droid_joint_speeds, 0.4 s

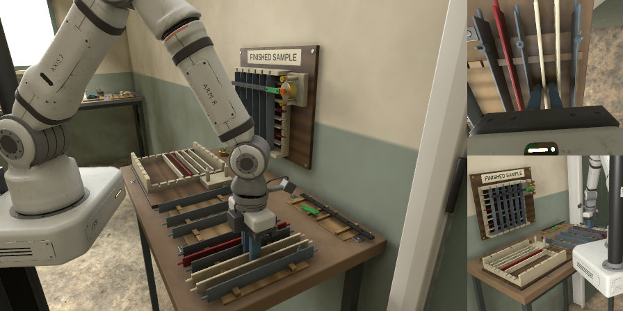R joints 14 39 114 0 28 -40, 529 -120 12, 0 0 -100, 45 -90 0, 15. Torso joints 518. Base. Camera 493 -622 423, 1 94 -34, 100 -2 -3

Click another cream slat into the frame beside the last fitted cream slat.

[0.00, 0.00, 0.00, 0.00, 0.00, 0.00, 1.00, 0.000, 0.000, 0.000, 0.000]
